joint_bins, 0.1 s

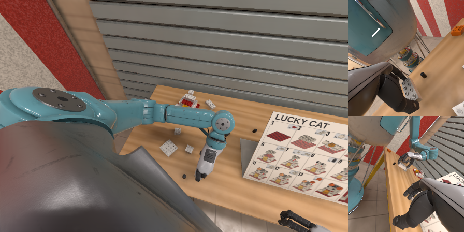R joints 3 57 -14 118 91 -62 -59, 343 -230 80, 3 17 -98, 17 97 17, 60, tips 15 10 125, 21 84 126, 4 85 125. L joints 47 26 -63 105 85 -99 -86, 299 80 63, 0 0 -100, 91 41 0, 39, tips 15 -9 124, 15 -83 125, 6 -44 67. Torso joints 299. Base. Head 45 52. Camera 125 53 587, 43 44 -79, 71 -71 0

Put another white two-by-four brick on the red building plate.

128 128 128 128 128 128 128 158 128 128 128 128 128 128 128 128 128 128 140 139 125 133 132 131 65 128 128 128 128 128 128 128 128 127 128 128 128 128 128 128
